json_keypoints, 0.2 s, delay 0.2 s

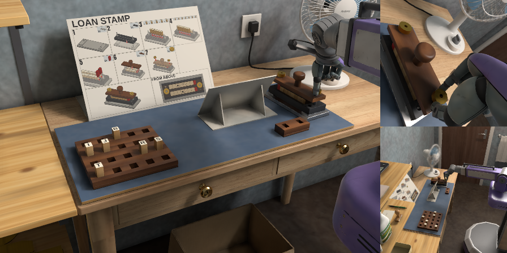R 631 -179 96, 0 1 -100, 65 -76 -1, 4, tips 15 29 121, 16 64 122, 7 33 70, -8 29 64, -17 31 57. Base. Camera -188 558 566, 80 -33 -50, -38 -93 1
{"arm": {"points": [630.8, -180.4, 216.3, 623.4, -169.7, 96.4, 639.4, -188.2, 96.2], "thumb": [15.3, 29.2, 121.3], "index": [15.9, 64.4, 122.4], "middle": [6.6, 32.8, 70.2], "ring": [-8.0, 28.6, 64.3], "little": [-16.8, 31.2, 56.6]}, "base": [0.0, 0.0, 0.000]}

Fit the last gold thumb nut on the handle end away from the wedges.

{"arm": {"points": [630.8, -180.2, 215.7, 632.4, -169.5, 95.7, 629.5, -189.3, 95.6], "thumb": [17.5, 40.2, 118.1], "index": [17.4, 52.3, 119.5], "middle": [6.6, 32.3, 70.3], "ring": [-7.7, 29.0, 63.3], "little": [-15.8, 30.8, 58.2]}}
